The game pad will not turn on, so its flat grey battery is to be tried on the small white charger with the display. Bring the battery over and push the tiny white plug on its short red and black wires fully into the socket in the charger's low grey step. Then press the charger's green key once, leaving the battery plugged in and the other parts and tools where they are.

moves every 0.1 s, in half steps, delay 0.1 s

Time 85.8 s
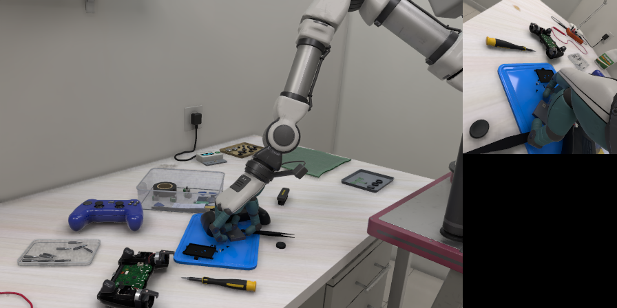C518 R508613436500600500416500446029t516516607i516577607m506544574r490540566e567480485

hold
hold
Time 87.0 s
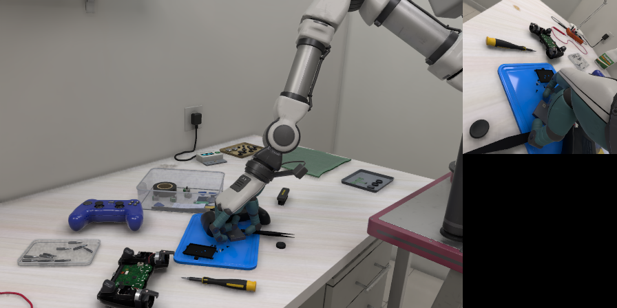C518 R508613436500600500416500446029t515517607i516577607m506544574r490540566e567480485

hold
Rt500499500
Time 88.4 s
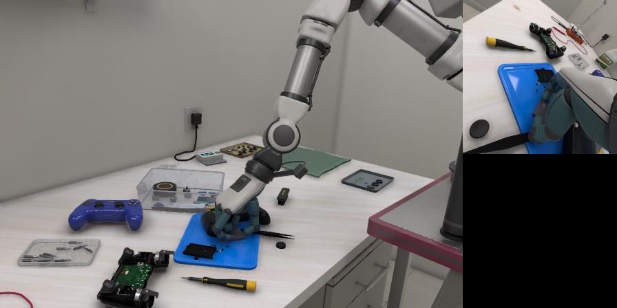C518 R508613436500600500416500446019t517522606i517568607m506544572r490540564e567480485

Ri501493498m500500497r500500497
Rm500500497
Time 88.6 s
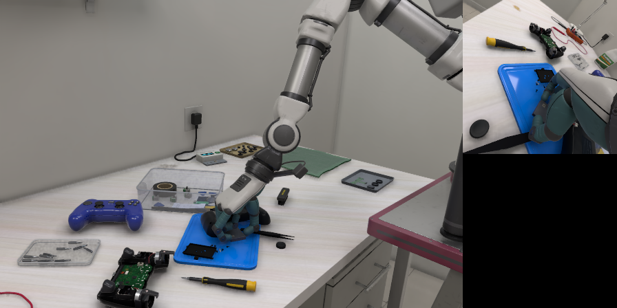C518 R508613436500600500416500446018t516522607i517568607m506544570r490540562e567480485

Rm500500497r500500497
Rm500500497r500501497
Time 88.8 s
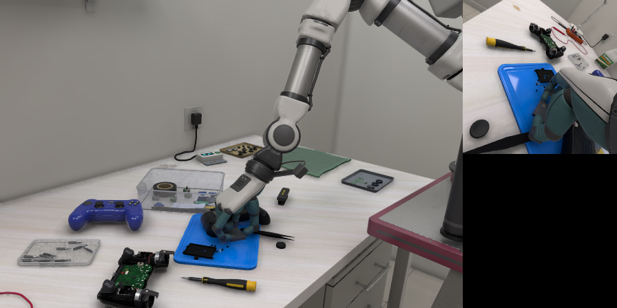C518 R508613436500600500416500446018t516522607i517568607m506544568r490540560e567480485

hold
Rm500500497r500501497
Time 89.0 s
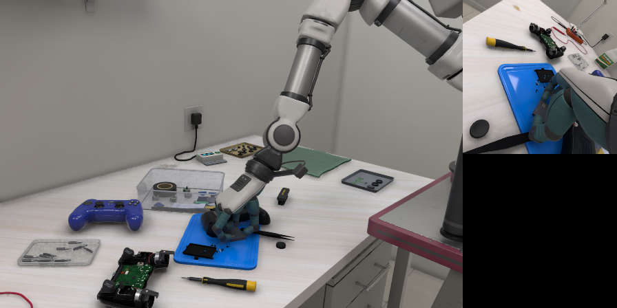C518 R508613436500600500416500446018t516523607i517568607m506544566r490541558e567480485

hold
R500498500m500500497r500501498
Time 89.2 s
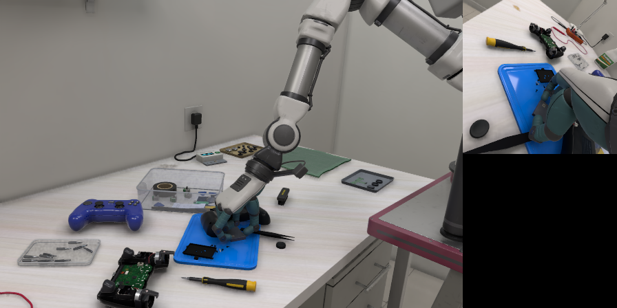C518 R508613436500600500416500446018t516523607i517568607m506544565r490541557e567480485

R500492500
R500484498
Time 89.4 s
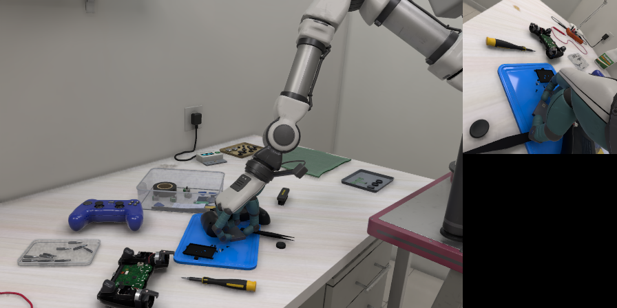C518 R508613436500600500416500446018t516522607i517568607m506544563r490542556e568479485

R502474498
R502466500
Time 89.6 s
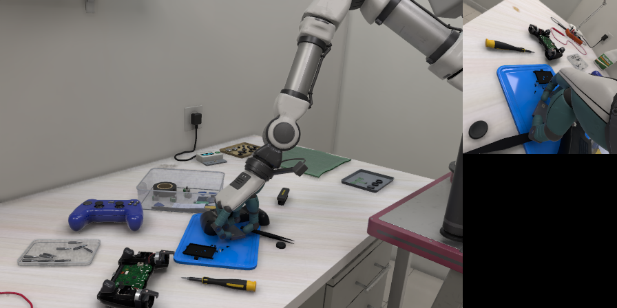C518 R508610436499600500416500446018t517523607i517568607m506544563r490542556e569478485

R502462500
R502464498
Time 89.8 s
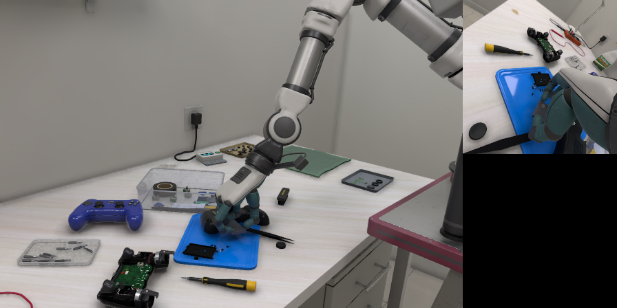C518 R508607436499600500416500446018t517523607i517568607m506544563r490542556e571475485

R502474498
R502482498
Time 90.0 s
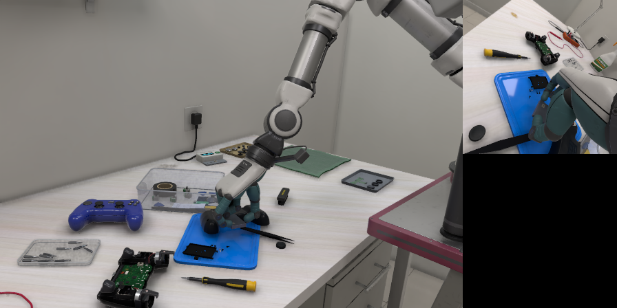C518 R508604436499600500416500446018t517523607i517568607m506544563r490542556e572474485

hold
hold
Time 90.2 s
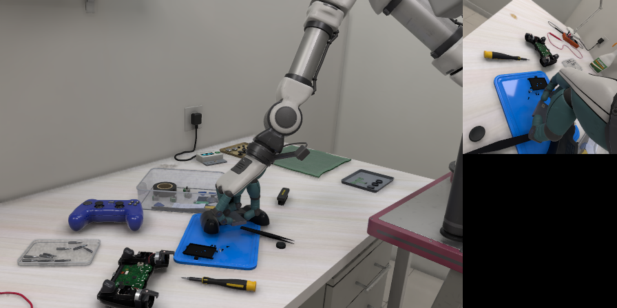C518 R508603436500600500416500446018t517523607i517568607m506544563r490542556e573472484

R500498500
hold
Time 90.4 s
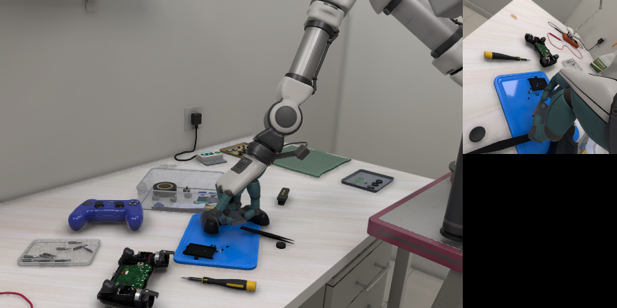C518 R508603436500600500416500446018t517523607i517568607m506544563r490542556e573472484

R500494502498502500500
R500488512494504501500
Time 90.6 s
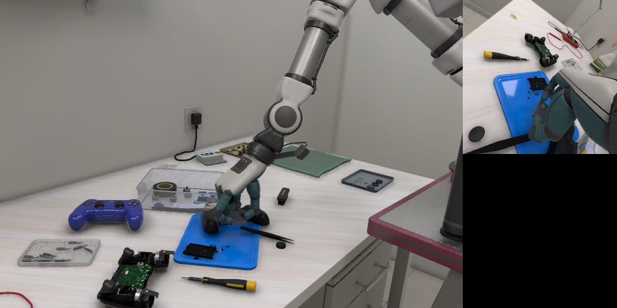C518 R508603436500600500415499447018t517523607i517568607m506544563r490542556e573473485

R498478527490508501500
R494466545482514503500
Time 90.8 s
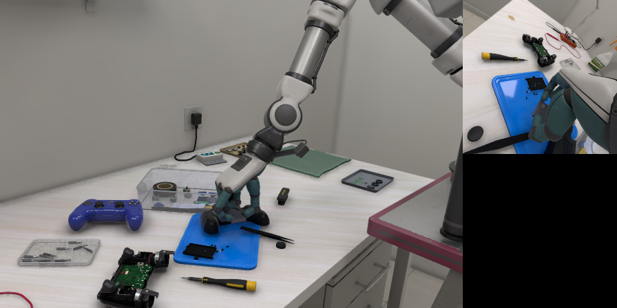C518 R508602438499600497415498448018t517523607i517568607m506544563r490542556e574473487

R491454560476520501500
R490448572472522502500
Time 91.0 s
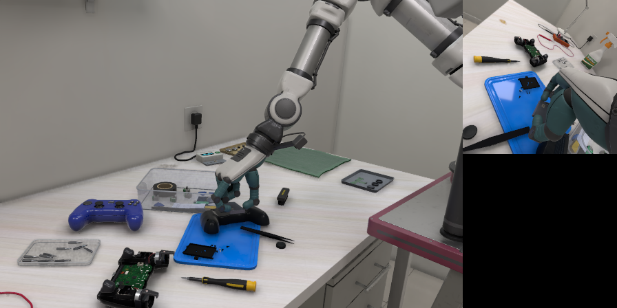C518 R507597444498599489411493455018t517523607i517568607m506544563r490542556e580474500

R489444576470524504500
R489446576468524505500
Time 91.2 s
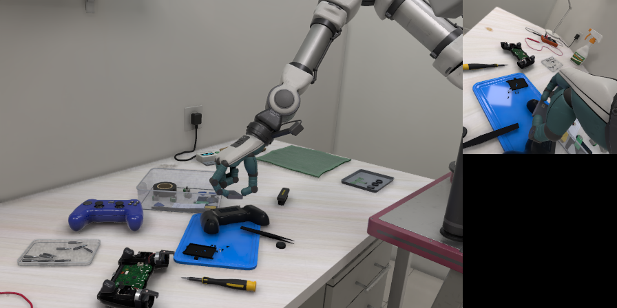C518 R506592451495598479408488464018t517523607i517568607m506544563r490542556e587476512

R489448576468524505500
R488456581468524505500
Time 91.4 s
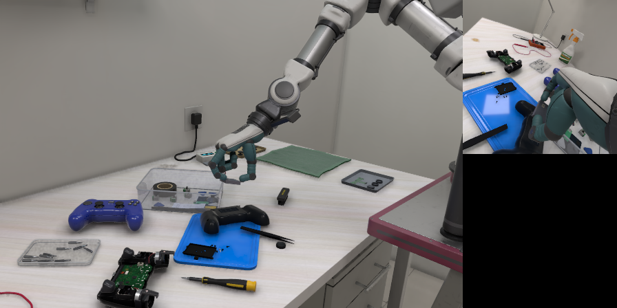C518 R505588457493595471406484471018t517523607i517568607m506544563r490542556e591478518

R488466581470524502500
R488478583470524502500
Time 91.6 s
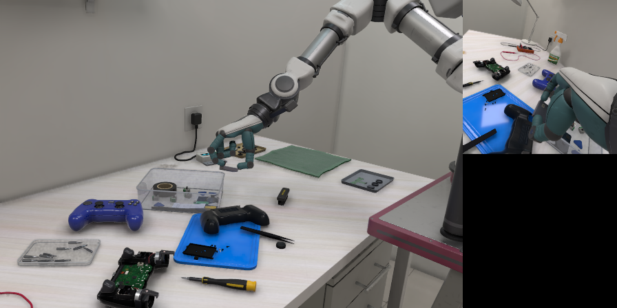C518 R503583467488591459403479484018t517523607i517568607m506544563r490542556e602486533

R488484585468524505500
R488488587468524505500
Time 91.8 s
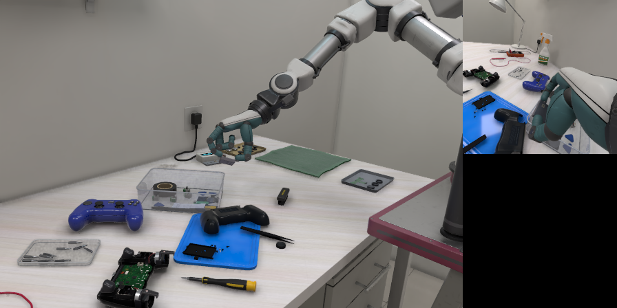C518 R501581476482585451403477495018t517523607i517568607m506544563r490542556e609494541

R488488583470524504500t500506497i501494498m500501500r500501500
R488488581470524504500
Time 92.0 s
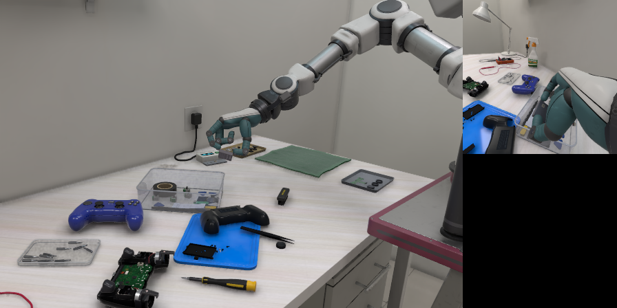C518 R500579485477579444403476505018t517523607i517568608m506544563r490542556e616502548

R488488583470524502500
R488488585470524502500
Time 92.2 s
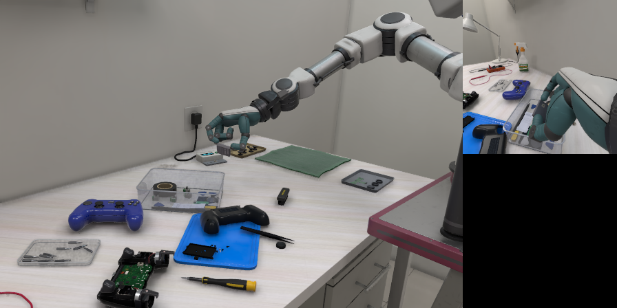C518 R499578493471573438404476516018t517523607i517568608m506545563r490543556e621510552

R488488583470524504500
R488492583470524504500
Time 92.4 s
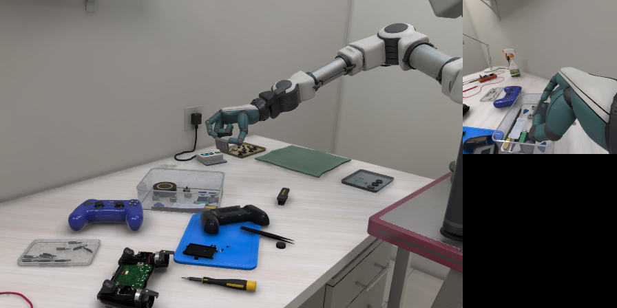C518 R497577500467567434406477524018t517524607i517568608m506545563r490543556e624513554

R488496583468524505500
R488502583470524504500
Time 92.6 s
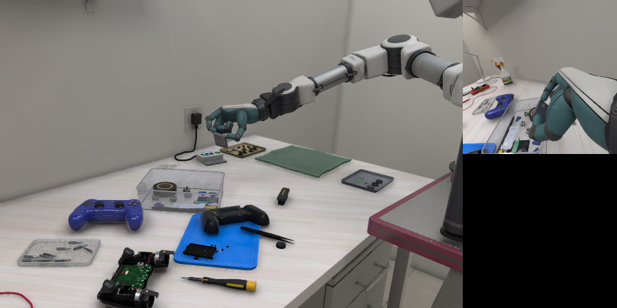C518 R496576510458557430409479537018t517524607i517568608m506545563r490543556e631525558

R488506583470526504500
R487508579470524502500
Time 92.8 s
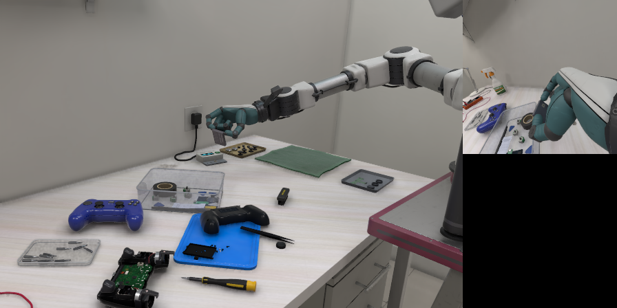C518 R495577517453551428412481544018t517524607i517568608m506545563r490543556e633529559

R488512581468524503500
R488512581470524504500
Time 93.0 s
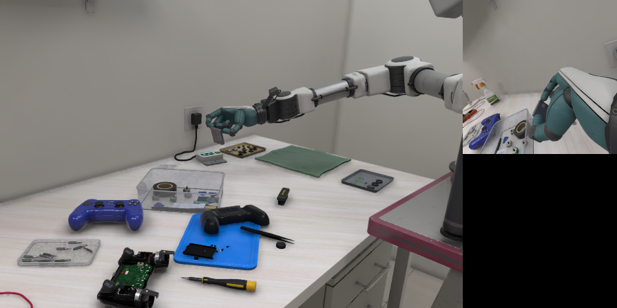C518 R493577526446543427417486553018t517524607i517568608m506545563r490543556e635536560

R488512581470526504500
R488510581470526502500
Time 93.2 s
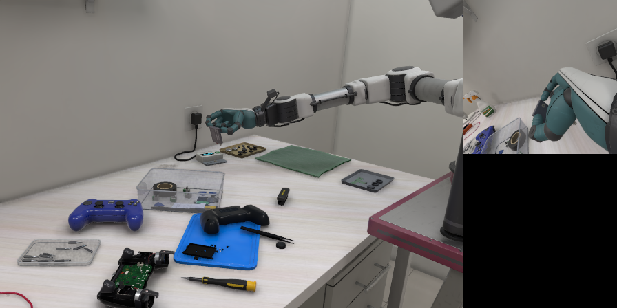C518 R491579534440534428422491561018t517524607i517568608m506545563r490543556e637543560

R489512578470524502500
R488516570472522504500
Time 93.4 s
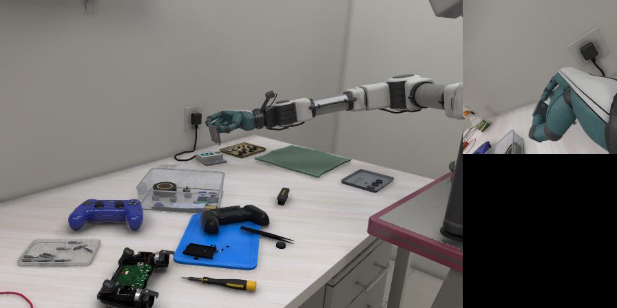C518 R490580543433526430427498569018t517524607i517568608m506545563r490543556e638549560

R490522558476520503500
R492528544480518503500
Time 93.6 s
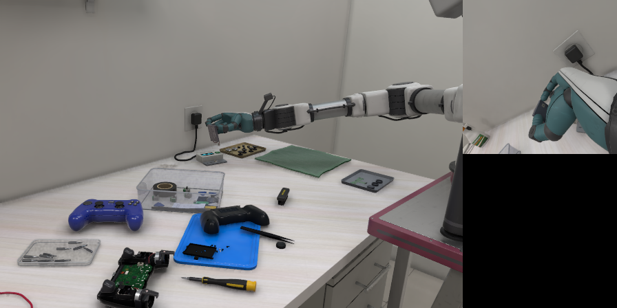C518 R488582552427517434434505575018t517524607i517569608m506545563r490543556e639558559

R494530531484514502500
R495534523488512502500
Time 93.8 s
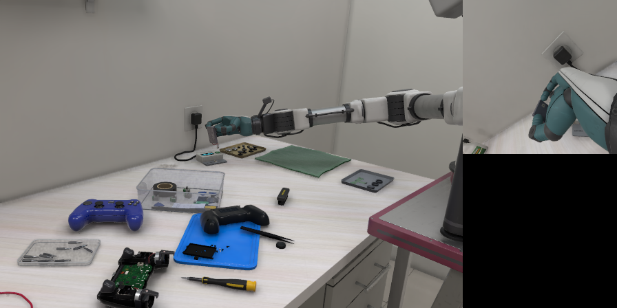C518 R488586556423512437438510578018t517524607i517569608m506545563r490543556e639563558

R496530517490510501500
R498524512492508501500
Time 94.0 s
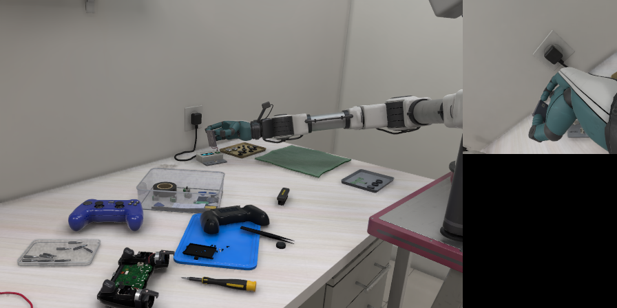C518 R487589558421509440441512580018t517524607i517569608m506545563r490543556e638568557

R499512506
R500504502498502500500
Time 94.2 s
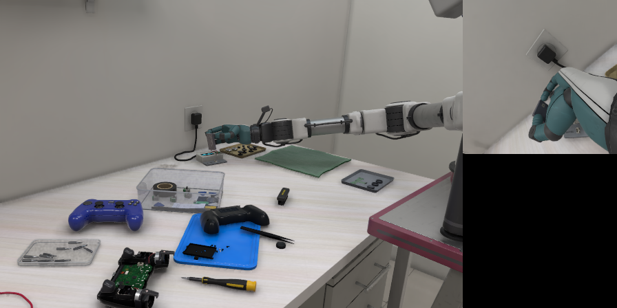C518 R487591559420508441442513580018t517524607i517569608m506545563r490543556e638570556

hold
hold
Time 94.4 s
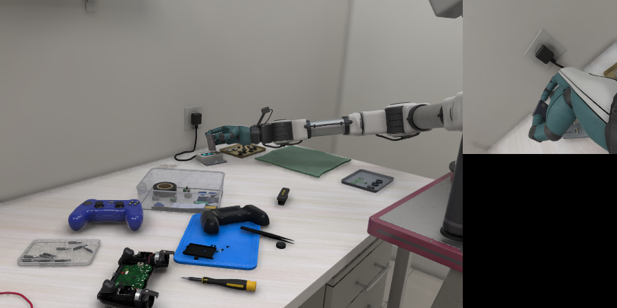C518 R487591559420508441442514580018t517524607i517569608m506545563r490543556e638570556

hold
hold
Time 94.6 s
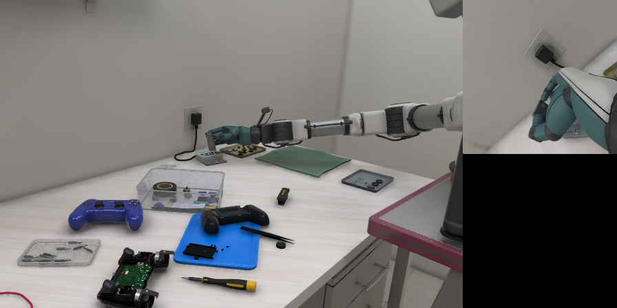C518 R487591559420508441442514580018t517524607i517569608m506545563r490543556e638571556

R499496496
hold
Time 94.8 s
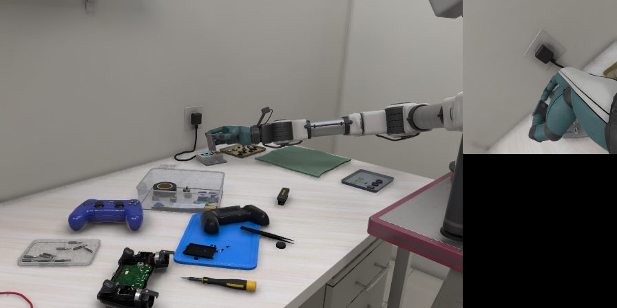C518 R487591559420508441442514580018t517524607i517569608m506545563r490543556e638570556

R499496496
hold
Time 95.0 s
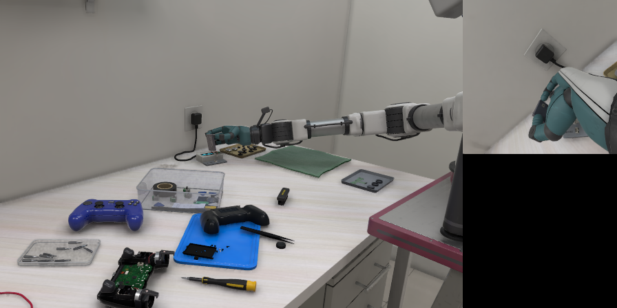C518 R487591559420508441442514580018t517524607i517569608m506545563r490543556e638570556

hold
R502498498496500503500
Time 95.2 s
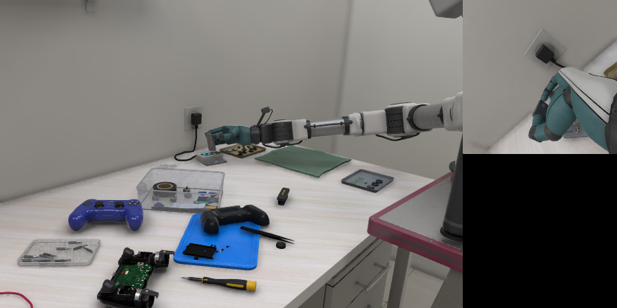C518 R487591559420508441442514580018t517524607i517569608m506545563r490543556e638570556

R504498497493498505500
R504498497
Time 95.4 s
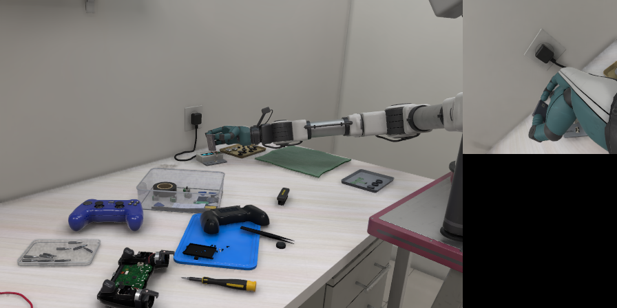C518 R487591559420506441442515580018t517524607i517569608m506545563r490543556e638571556

hold
hold
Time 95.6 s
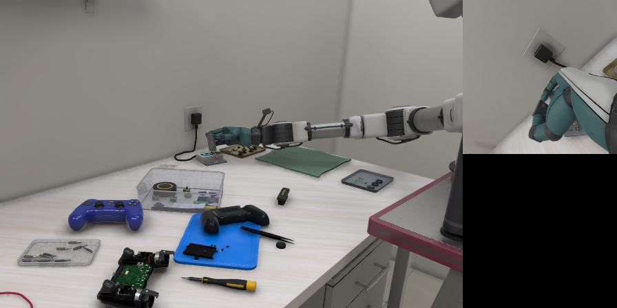C518 R488591559420504440441515579018t517524607i517569608m506545563r490543556e639573555

hold
hold
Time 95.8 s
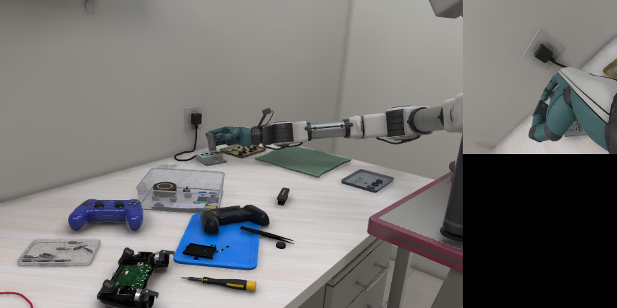C518 R488591559420504440441515579018t517524607i517569608m506545563r490543556e639573555

hold
hold
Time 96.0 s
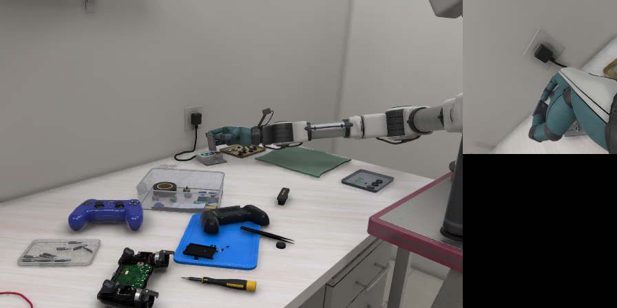C518 R488591559420504440441515579018t517524607i517569608m506545563r490543556e639573555

R500500488501500504500
R499504480501502510500
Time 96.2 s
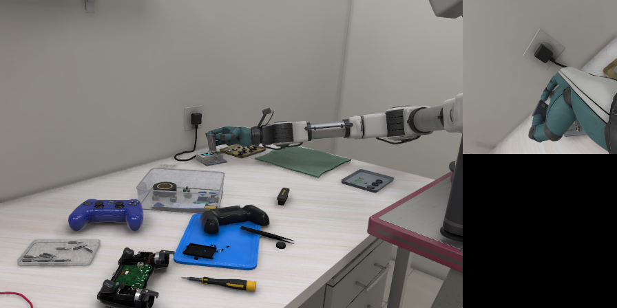C518 R488591559420504440441515579018t517524607i517569608m506545563r490543556e639573555

R497506480505502509500
R498508486507502507500
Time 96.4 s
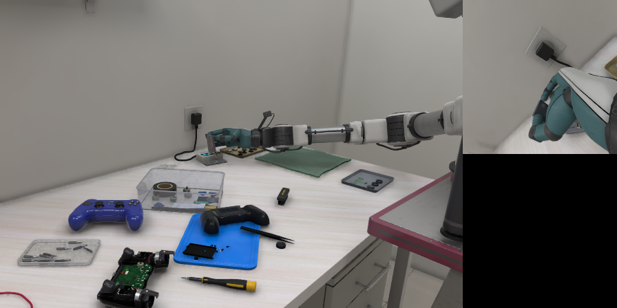C518 R487592556420501441441511580018t517524607i517569608m506545563r490543556e639580553

R499504492
R499506494
